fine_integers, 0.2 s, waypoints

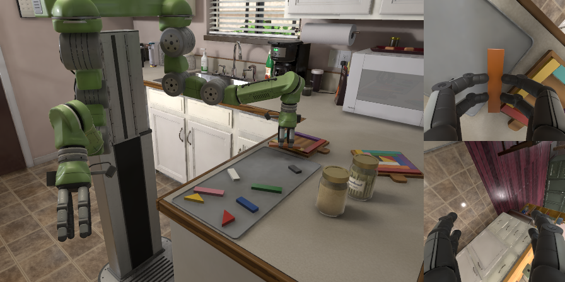R 468 -463 1090, 51 -35 -79, 72 -32 61, 126, tips 18 -74 147, 18 74 147, -18 74 147, -18 -74 147. L 508 365 1015, -1 0 -100, -54 84 0, 18, tips 18 18 131, 18 -17 131, -18 -17 131, -18 18 131. Base. Camera 1008 -638 1517, -61 68 -41, 75 66 0
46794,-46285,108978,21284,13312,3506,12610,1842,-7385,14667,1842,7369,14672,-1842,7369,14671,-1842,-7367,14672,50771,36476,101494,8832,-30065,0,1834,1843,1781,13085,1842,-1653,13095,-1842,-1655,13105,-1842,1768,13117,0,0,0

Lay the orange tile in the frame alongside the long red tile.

46788,-46294,108973,21275,13307,3492,12610,1842,-7381,14669,1842,7362,14675,-1842,7362,14674,-1842,-7362,14675,51393,39284,101654,11346,-29330,-44,348,1843,1177,12709,1842,-432,12494,-1842,-455,12494,-1842,487,12497,19,-16,0
